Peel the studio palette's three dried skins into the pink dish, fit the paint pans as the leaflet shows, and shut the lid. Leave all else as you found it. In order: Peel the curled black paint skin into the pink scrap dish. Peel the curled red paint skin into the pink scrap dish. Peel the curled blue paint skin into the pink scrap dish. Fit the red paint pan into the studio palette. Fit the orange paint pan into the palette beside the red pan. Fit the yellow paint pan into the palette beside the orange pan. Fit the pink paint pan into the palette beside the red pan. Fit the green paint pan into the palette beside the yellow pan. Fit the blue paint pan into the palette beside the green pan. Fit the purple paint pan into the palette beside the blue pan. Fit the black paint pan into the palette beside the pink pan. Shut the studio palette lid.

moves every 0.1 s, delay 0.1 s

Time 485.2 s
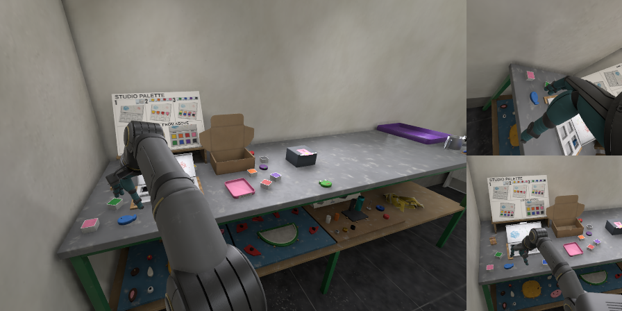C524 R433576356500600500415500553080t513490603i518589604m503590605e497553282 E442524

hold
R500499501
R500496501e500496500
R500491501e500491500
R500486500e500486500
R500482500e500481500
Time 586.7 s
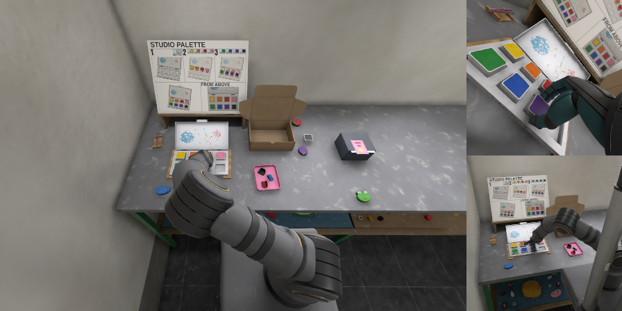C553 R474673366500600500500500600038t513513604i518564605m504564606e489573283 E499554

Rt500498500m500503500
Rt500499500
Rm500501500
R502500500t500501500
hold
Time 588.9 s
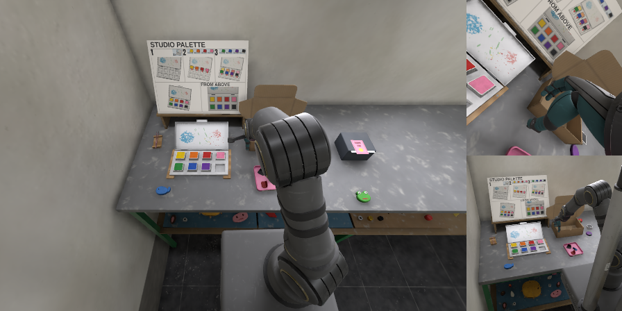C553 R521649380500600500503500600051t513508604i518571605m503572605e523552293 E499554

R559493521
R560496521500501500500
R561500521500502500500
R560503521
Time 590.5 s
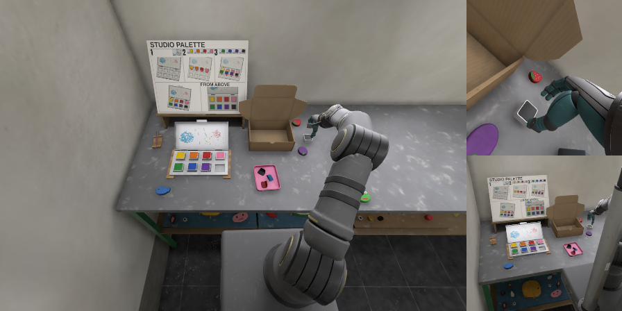C553 R596664407500600500508500600051t513507604i518571605m503572605e571581315 E499554

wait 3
R499500500
hold
hold
R499499500
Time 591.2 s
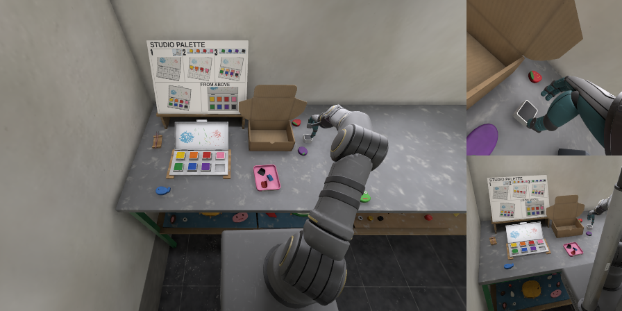C553 R596664407500600500508500600051t513507604i518571605m503572605e571581316 E499554

hold
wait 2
R501508500t500501500m500499500
R501515500
R501520500
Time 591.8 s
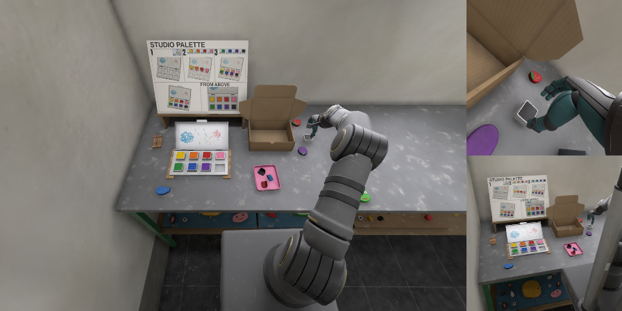C553 R595664407500600500508500600051t513508604i518571605m503572605e571581316 E499554

R500519500
R500518499
R500515500
R501509500
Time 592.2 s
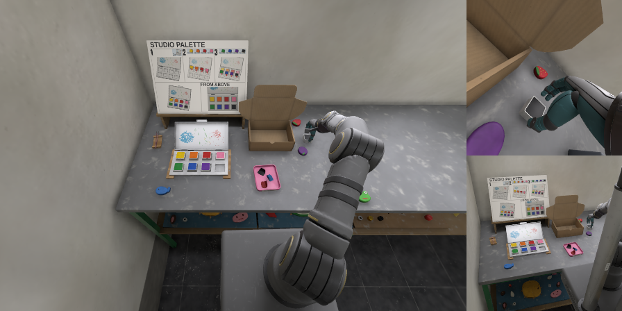C553 R595672407500600500508500600050t513508604i518571605m503571606e572586317 E499554

hold
hold
Rt500503500i500497500m500497500
Rt500505500i500494500m500495500
Rt500505500m500495500
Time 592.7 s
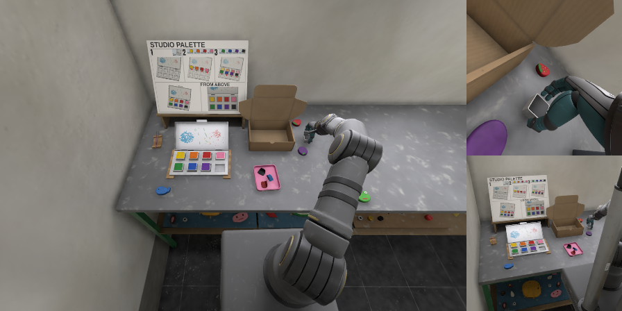C553 R596674407500600500508500600047t513509604i518570605m503570606e573587317 E499554

Rt500505500i500495500m500495500
Rt500504500i500495500m500494500
Rt500504500i500495500m500494500
Rt499500500i500495500m500494500
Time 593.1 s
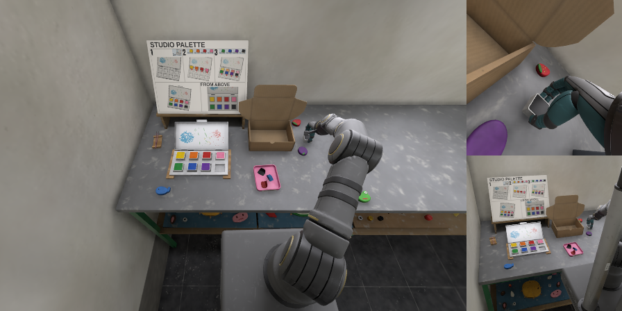C553 R596674407500600500508500600037t513514604i518564605m504564606e573587317 E499554

Rt500504500i499499500m500499499
Rt500511498i499495499m500498498
Rt501519496i499492498m500497498
Rt501518496i500490498m500495499
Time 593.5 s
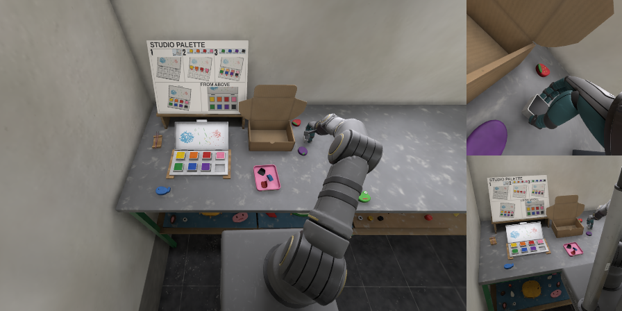C553 R596674407500600500508500600034t513515604i517562605m503562605e573587317 E499554

Rt502518496i500488498m500493499
Rm500492498
hold
hold
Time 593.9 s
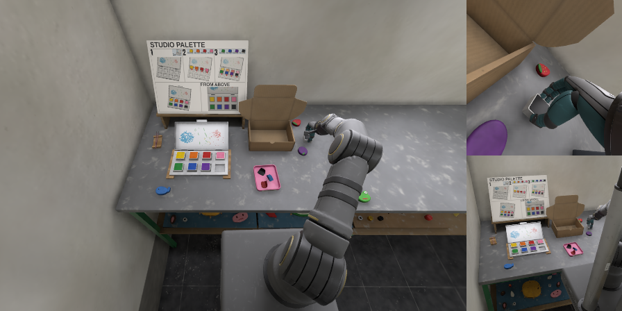C553 R596674407500600500508500600033t513516604i518562605m503562605e573587317 E499554

R499487500
R497473499
R490457496
R481450491500499500500
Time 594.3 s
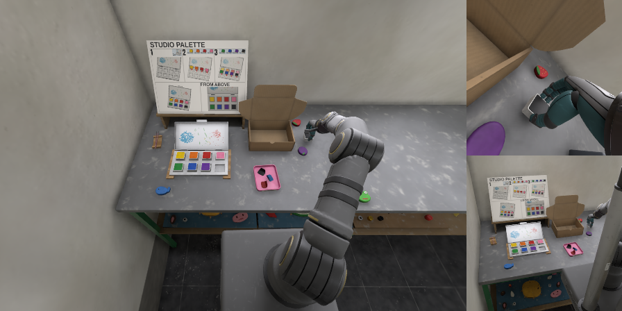C553 R595670407500600500508500600033t513516604i518562605m503562605e572584316 E499554

R467452486
R456461481500499500500
R448472478500499500500
R445481476
